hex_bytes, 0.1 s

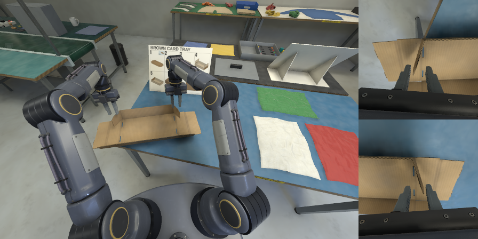R -16 526 520, 2 95 -32, 96 7 26, 30. L -361 526 466, 8 95 -31, 100 -6 6, 30. Base. Camera 625, 0 79 62, 100 0 0

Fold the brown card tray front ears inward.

7C480B7FD8038398A6BAB7C97F880B7EE842761BAE800800800
